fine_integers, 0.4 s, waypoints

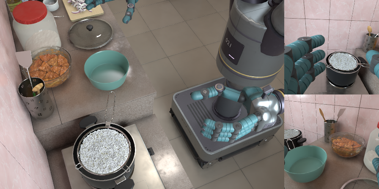R 701 -346 1084, 84 54 -7, 54 -84 4, 202, tips 0 -119 232, 37 116 235, 0 116 235, -37 116 235. L 605 428 1160, 98 -16 -7, -16 -99 6, 95, tips 0 96 232, 37 -28 239, 0 -28 239, -37 -28 239. Camera 1001 792 1958, -24 -54 -80, -92 39 1
70119,-34623,108432,-19736,-6180,-18576,20170,0,-11900,23209,3685,11633,23474,0,11633,23474,-3685,11633,23473,60459,42776,115976,21921,-1126,20293,9522,0,9582,23193,3685,-2770,23879,0,-2770,23879,-3685,-2770,23879

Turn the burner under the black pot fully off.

70110,-34649,108397,-19731,-6183,-18584,20170,0,-11900,23209,3685,12633,23073,0,11633,23474,-3685,12633,23073,60512,42761,115952,21907,-1119,20308,7280,0,9574,23177,3685,-424,22990,0,-424,22990,-3685,-424,22990
